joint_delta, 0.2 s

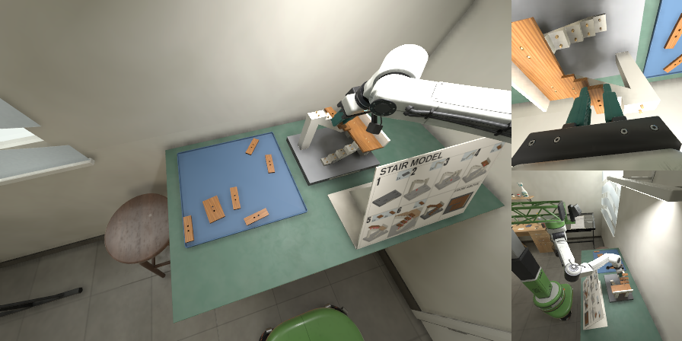R joints 76 82 -105 113 62 -64 44, 843 -222 183, 35 -1 -94, 1 100 0, 24. Torso joints 568. Base. Head -17 60. Camera 506 175 612, 48 -15 -87, -29 -96 0

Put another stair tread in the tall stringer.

R500495497497494502500492
